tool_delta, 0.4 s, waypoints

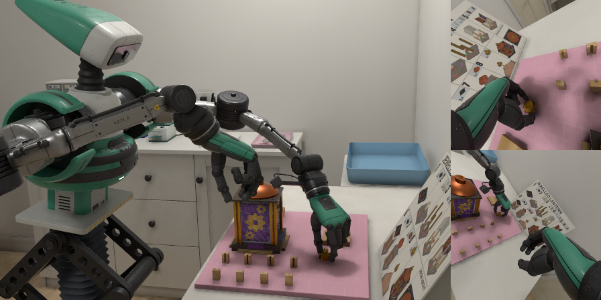R 6 325 973, 1 100 1, 96 -1 29, 16, tips 15 31 125, 24 62 125, 6 63 126, -10 40 66, -22 39 60. L 219 557 1196, -1 100 0, -42 0 91, 20, tips 15 -22 124, 15 -71 126, 6 -44 74, -10 -40 66, -21 -39 60. Base. Camera 585, -1 24 97, 100 4 0

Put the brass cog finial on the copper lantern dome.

R500500500500500500501t500500500m500500500r500500500l500500500 L501501501500500500480t501486498i501515497m500500497r500500497l501500497 B500500500
